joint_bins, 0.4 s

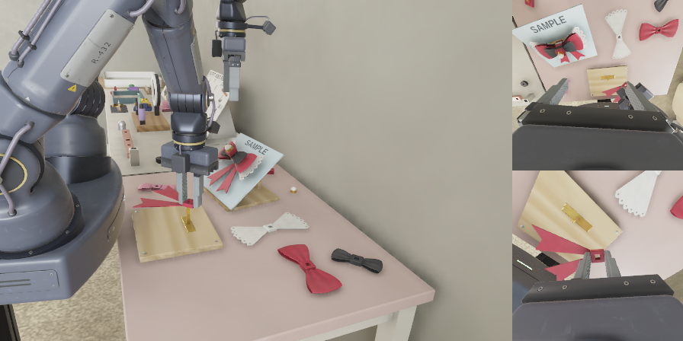R joints -15 41 25 120 -48 46 20, 326 -15 116, -1 0 -100, 84 -54 0, 25. L joints -23 18 1 92 -19 79 29, 427 127 328, 0 0 -100, 0 -100 0, 110. Torso joints 507. Base. Camera 310 -743 467, 20 91 -36, 98 -19 5

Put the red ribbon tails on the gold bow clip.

118 152 144 108 116 141 69 1 128 128 128 128 128 128 128 255 128 128 128 128
